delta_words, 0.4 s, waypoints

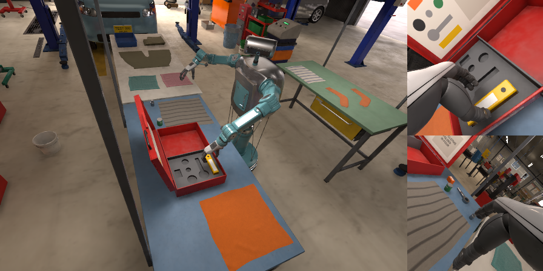R -59 812 1541, -14 98 -10, -80 -18 -58, 96, tips 15 -12 123, 21 106 124, 4 106 125. L 128 908 776, 13 99 9, 92 -15 37, 57, tips 15 -11 124, 21 -82 126, 4 -82 126. Base. Camera 1030, 6 68 73, 100 -9 0

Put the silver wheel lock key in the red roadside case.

R right 0 tipaway 0t500500500i500500500m500500500 L left 12 up 53 away 57 tipnear 2 cw 2 tipleft 4 open 14t500507500i500493500m500493500
